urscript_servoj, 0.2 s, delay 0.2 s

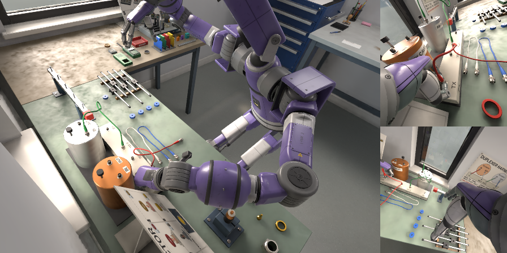R joints 128 72 -48 111 -87 96 -146, 472 -292 315, -2 14 -99, 99 14 0, 96, tips 15 -12 123, 21 106 124, 4 106 125, -13 107 122. L joints 116 49 -86 85 102 -50 -10, 602 150 40, -14 -16 -98, -73 69 -1, 2, tips 21 -34 106, 18 -58 108, 7 -45 63, -10 -43 55. Torso joints 280. Base. Camera 713 503 720, -38 -57 -73, -89 45 11
servoj([2.2329, 1.2583, -0.8396, 1.9342, -1.5180, 1.6696, -2.5466]) # right
rq_move(0) # right
set_thumb([0.015, -0.012, 0.123]) # right
set_index([0.021, 0.106, 0.124]) # right
set_middle([0.004, 0.106, 0.125]) # right
set_ring([-0.013, 0.107, 0.122]) # right
servoj([2.0197, 0.8562, -1.5054, 1.4884, 1.7823, -0.8810, -0.1768]) # left
rq_move(249) # left
set_thumb([0.021, -0.034, 0.106]) # left
set_index([0.018, -0.058, 0.108]) # left
set_middle([0.007, -0.045, 0.063]) # left
set_ring([-0.010, -0.043, 0.055]) # left
set_torso([0.280])
set_base([0.000, 0.000, 0.0000])

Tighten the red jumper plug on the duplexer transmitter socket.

servoj([2.0203, 0.8529, -1.5048, 1.4867, 1.7815, -0.8863, -0.1763]) # left
rq_move(239) # left
set_thumb([0.021, -0.032, 0.106]) # left
set_index([0.018, -0.060, 0.108]) # left
set_base([0.000, 0.000, 0.0002])
